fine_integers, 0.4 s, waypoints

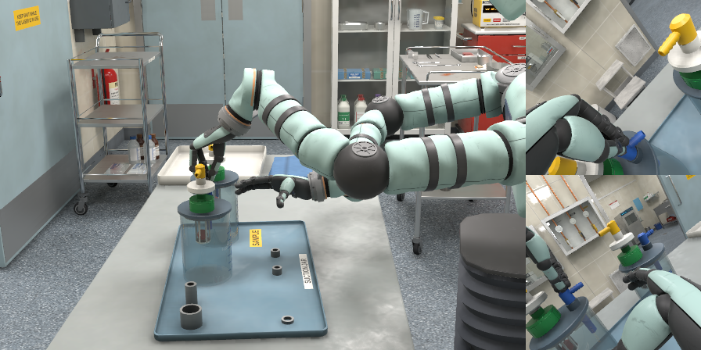R 582 147 146, 59 78 -21, 79 -61 0, 81, tips 13 -29 91, 18 107 92, 4 107 93. L 661 189 196, 1 0 -100, -99 -14 -1, 0, tips 11 -38 104, 18 -42 105, 3 -42 103. Base. Camera 222 1432 620, 25 -92 -30, -97 -25 -2
58229,14727,14555,-18691,-9172,-15125,8060,1307,-2892,9146,1797,10714,9166,368,10739,9342,66115,18913,19550,-23662,20519,-119,0,1066,-3778,10414,1844,-4202,10549,337,-4181,10288,0,0,0

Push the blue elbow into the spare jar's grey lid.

58554,14893,14396,-18720,-9184,-15098,8060,1280,-2967,9088,1803,10774,9123,367,10789,9284,66380,19217,19499,-23743,20555,26,0,1284,-4389,10224,1746,-3621,10352,325,-4133,10455,1,-8,0
